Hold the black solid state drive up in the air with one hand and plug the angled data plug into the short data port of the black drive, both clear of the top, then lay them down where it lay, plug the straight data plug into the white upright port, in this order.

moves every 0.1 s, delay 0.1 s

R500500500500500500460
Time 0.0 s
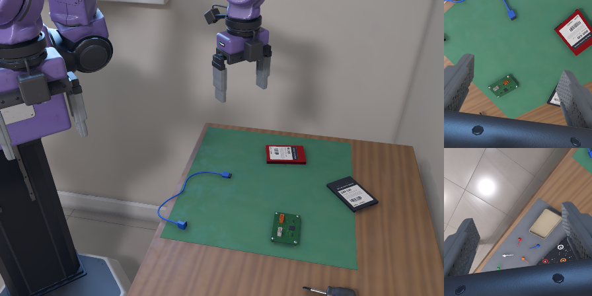C536 R432590377500600500584500554094e349536369 L507607447500600501584500554094e429522450

R504507503501505500460 L506505499500495500500
R509517507501512499460 L517513498500486500500
R516530512503521498474 L529522497500475500500
R522539515504530498500 L539529496500466500500
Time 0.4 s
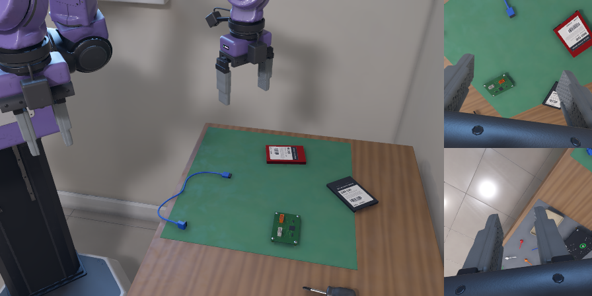C536 R434593378501600501588499548028e350537369 L510609447500600501579500561094e431523449

R525543517505536498500 L543532495500460500500
R525542517506539498500 L543531496500457499500
R523540517506539498500e519515501 L540529496500456499500e540528479
R521538516507539498500e518514502 L538526496500456499500e537529482
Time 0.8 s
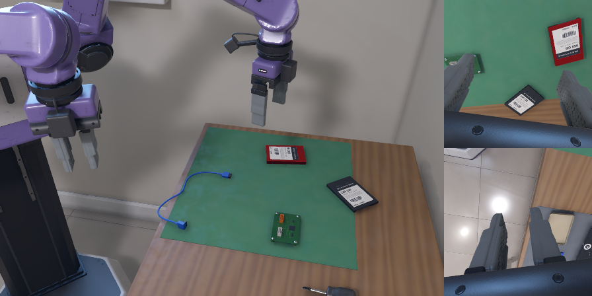C536 R442607384504600506599496509028e356542368 L524619445499600501544500590094e446529443

R520536515507539499500 L536525496500456499500e535530484
R520534515508539499500 L536525496500456499500e533530488
R520534514508539500500 L535525497500456499500e532530491
R520533514508539500500 L534524497499456499500e530530494
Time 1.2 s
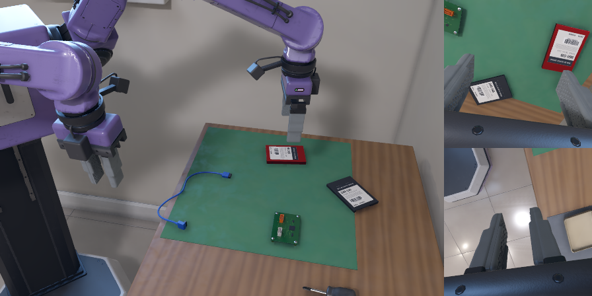C536 R449619389508599511593496464028e363547369 L536628444499600501495499600094e458539438

R519532513509539501500 L533523497499456499500e529531496
R518531513509539502500 L532522497499456499500
R518530513510539502500 L531522496500456499500
R517531513510539503500 L530522496500456500500
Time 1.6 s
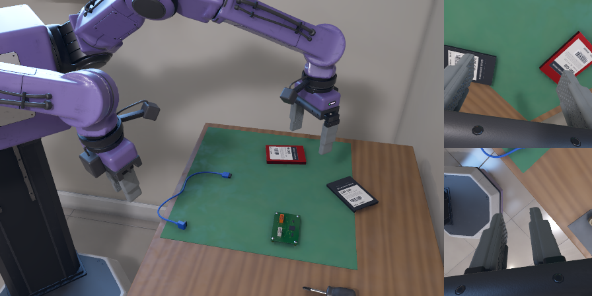C536 R456631394513598517564505423028e370554370 L548637443500600500442499581094e470552436

R517530512510538503500 L529522496500456500500
R516529512510538504500e514523500 L528522497499456499500
R516528512511538504500e512524498 L527521497500456499500
R516528512512538504500e511528495 L526521497500456499500
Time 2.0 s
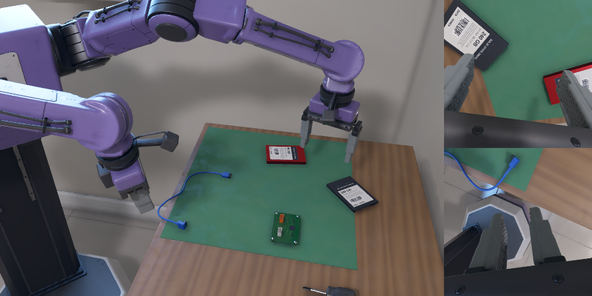C536 R461640398516596521530516406028e373559371 L557643442499600500412499548094e477560438

R515528512512538505500e511528497 L525521496500457499500
R515528512512537506500e509530497 L523522497499457499500
R514527512512536506500e509528499 L520522497499458499500
R513525510512533506500e507528498 L517521499499460500500
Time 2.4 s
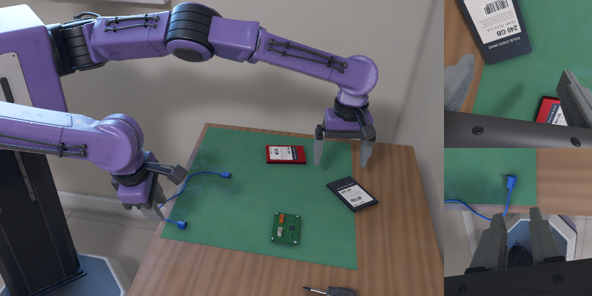C536 R466649402521594526486529405028e377569370 L565651441500600501400500499094e484572441

R509521509510528505500e505523498 L513518498499466500500
R507516506508522504500 L508515499500473500500
R504510504505515503500 L504510499500482499500
R502505502503508501500 L501505500
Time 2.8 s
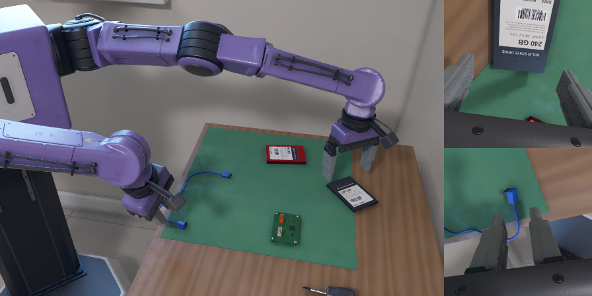C536 R470657405524592530456538419028e379577370 L569657440499600500408499462094e488582446

hold
hold
hold
R500501500500500500497 L500501500
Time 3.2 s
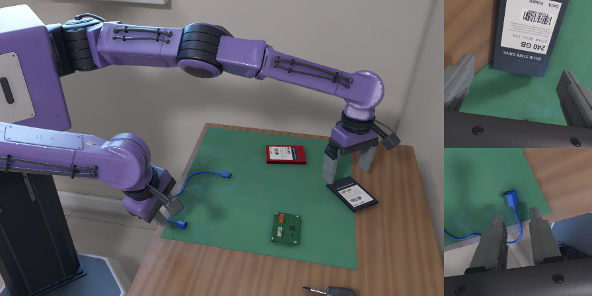C536 R470657405525592531452539421028e379578370 L569658440500600500410500457094e488583446

R503507503500498500500 L499509500
R506514507500496500496e506521505 L497517499500500500489
R507519509500495500500e507528506 L497522499
R507519508e505527505 L497521499
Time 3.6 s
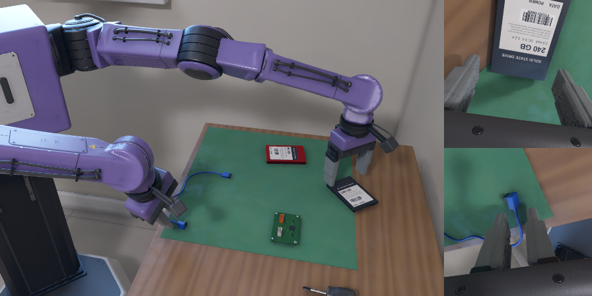C536 R471660407524592531454539420021e380581371 L569661440500600500410500457083e488584446

R504513504e503518503 L499514500
L499507500
hold
hold
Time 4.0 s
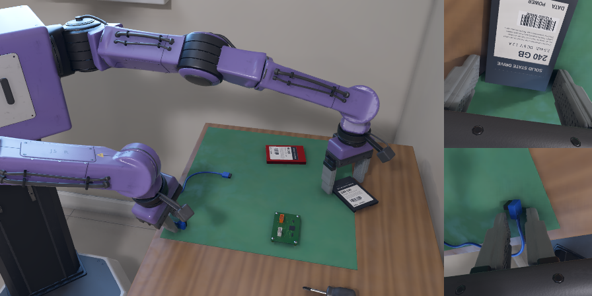C536 R472664408523592532456539419021e382588372 L568666440500600500410500457083e488587445

hold
R500502500500499500494 L500500500500501500500
R500503500500498500490 L500501500500501500496
R500504500
R500503499
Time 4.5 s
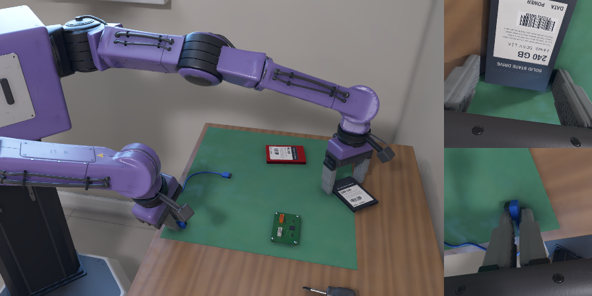C536 R472665408523592532457539419011e382588372 L568666440500600500409500458079e488587445

hold
hold
hold
L500500500500500500496
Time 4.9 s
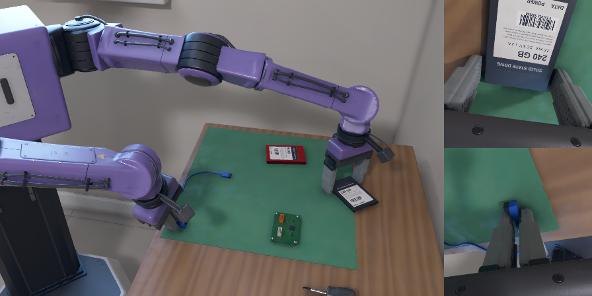C536 R472665408523592532457539419010e382589372 L568666440500600500409500458079e488588445

hold
R500502499500500499490 L500500500500500500460
L500500500500500500460
L500500500500500500490
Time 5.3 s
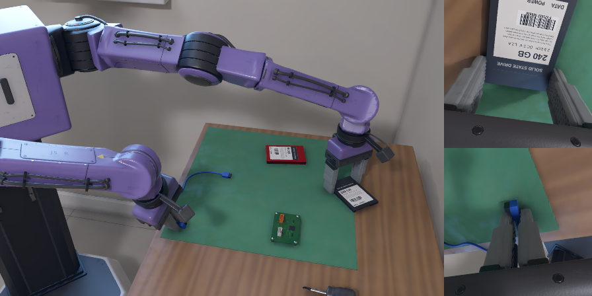C536 R472665408523592532457539419007e382589372 L568666440500600500409500458069e488587445

R500502499 L500500500500500500490
L500500500500500500490
hold
L500500499
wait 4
R499494500 L494491497498503500500
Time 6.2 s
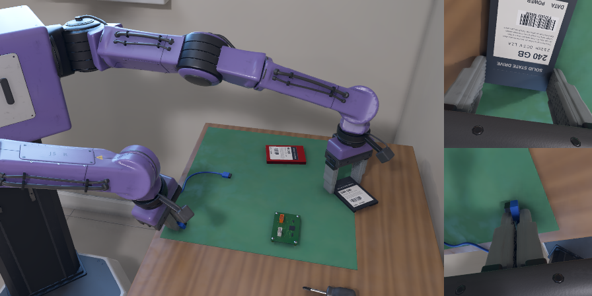C536 R472665408524592533458540419007e382589371 L568666440500600500409500458069e488587445

R497487502501502501500 L487482495497508500500
R495480505504508502500 L477476491493519500500
R492478507507514503500 L469476488490529499500e482453483
R491480508510518504500 L463479486487536499500e481454487
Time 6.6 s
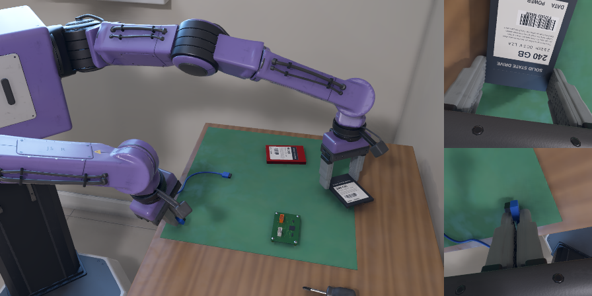C536 R471660409524591534451542423007e380585369 L563660438500600493403498474069e484575440

R491484510511519505500 L461483484486539497500
R491487510512519506500 L460487484485539496500
R491489510512519506500 L459488483485539494500
R491490510512519507500 L458488483485539493500
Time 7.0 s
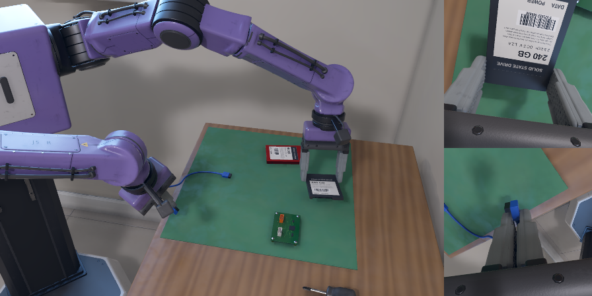C536 R469655412527588539435546439007e378582366 L551656433499598479401501513069e479564438

R491490510512519507500 L457488483485539491500e483465509
R492491510512518507500 L457489483484538489500e484468511
R492491509512518507500 L457489483484537488500
R492492510513518508500 L456489482484537486500
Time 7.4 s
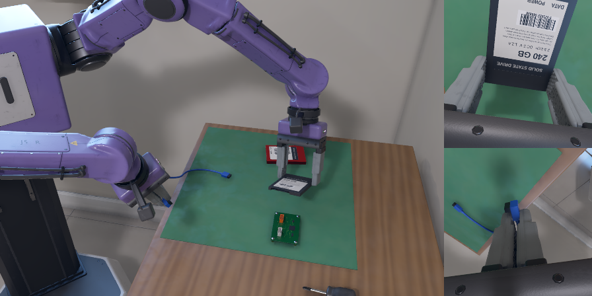C536 R466652415529585545420547462007e375581363 L537652428497593463417518553069e473552441

R492492510513518508500 L455489482484536485500
R492493510513517508500 L453489482484536483500
R493493509513517508500 L452489481483534482500e487476523
R494494509513517509500 L451488481483533481500e486478523
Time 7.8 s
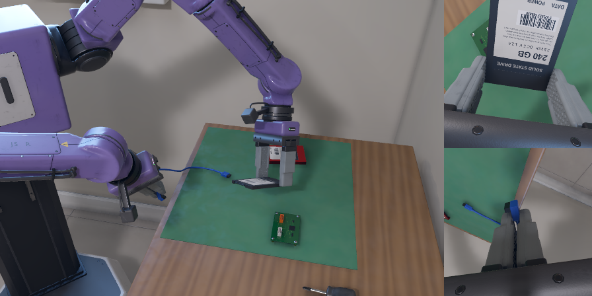C536 R463649419531580551410542489007e372580359 L521648421495585447455545577069e467539449

R494494509513517510500 L450488481483532479500e487480524
R495494508513517510500 L449487481483532478500e487481526
R495493509513516510500 L447486481483531477500e487483526
R497494508512515509500 L446486481484528477500e487485524
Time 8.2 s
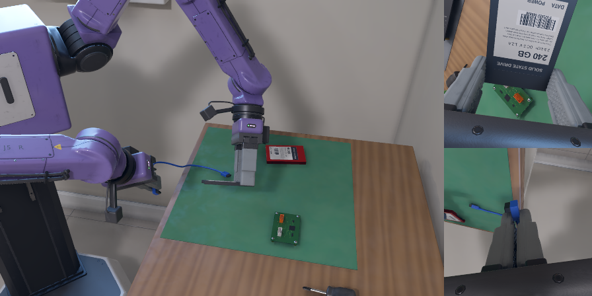C536 R461648421533576556406533511007e371580357 L506644415493576435492564576069e463534455

R499494506511513508500 L448486482485525478500e486486521
R503495504509510506500 L455487484487519481500e486489510
R505495502506506504500 L465489488490514486500e486492499
R505497501503503502500 L479493493494508492500
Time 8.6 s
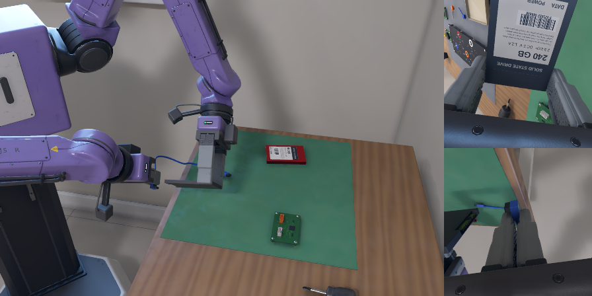C536 R461646423535572560406522528007e370581356 L489640410492566425529573562069e458529462

hold
R501500500 L497499499
hold
hold
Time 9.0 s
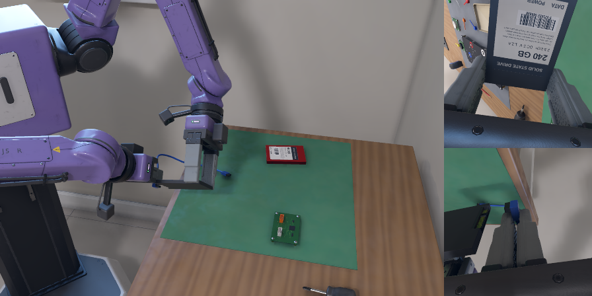C536 R462645424535571561407520530007e370582357 L486638408491564423535574557069e455528461

hold
hold
hold
R503499499498498500500
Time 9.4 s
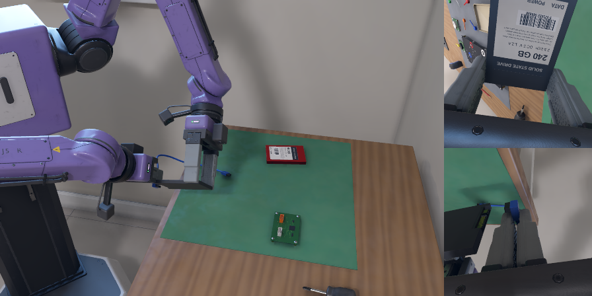C536 R462645424535571561407521529007e370582357 L486638408491564423535574557069e455528461

R505497498497497500500
R508497497498497500500
R508497498499498500500
R507498498
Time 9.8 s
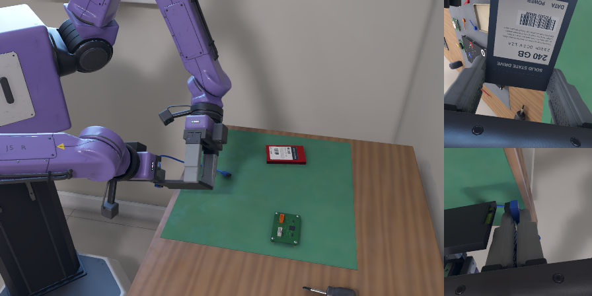C536 R464645423533573560406521526007e371581358 L486638408491564423535574557069e455528461

R505499498
R504499499
R504499499499500499500
R505499499499500498500
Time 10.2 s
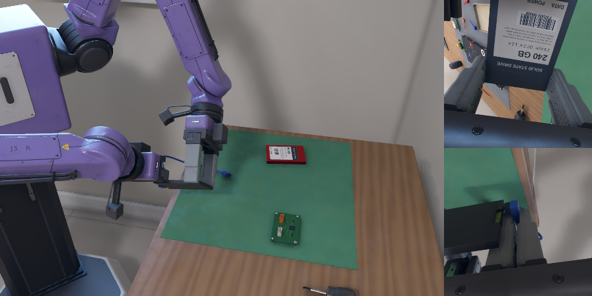C536 R466644422533573560406521526007e372582359 L486638408491564423535574557069e455528461

R506499498499500497500
hold
R504499499
R503499499500500498500
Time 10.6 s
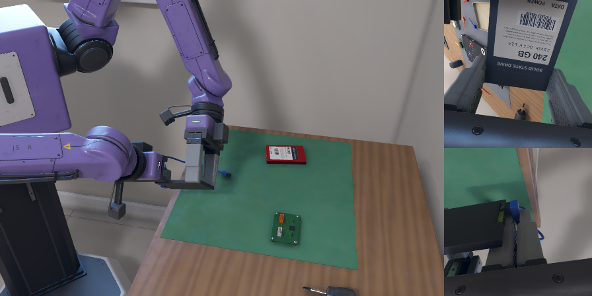C536 R467644422534573560406523525007e373582360 L486638408492564423536574557069e455528461

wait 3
R504499499500501498500
R505499499
R507499498500502497500
R509498497500501496500
R511498496499501495500
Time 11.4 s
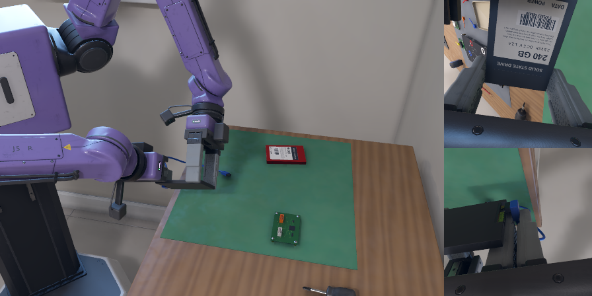C536 R468644422535572560406523526007e373583360 L487638408492564423537573557069e455528461

R513498495499500494500
R512498495498500494500
R509498496 L492502501501501504500
R502497498500501500500 L491502501
